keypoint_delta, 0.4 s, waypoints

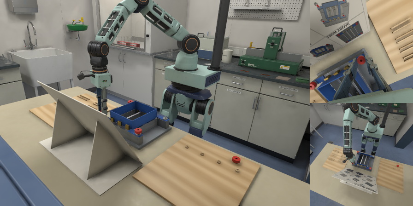R -233 428 887, 0 100 -2, -58 1 81, 28. Base. Camera 521, 1 40 92, 100 -3 0

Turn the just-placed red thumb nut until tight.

R498500500476500501527500498 B500500500
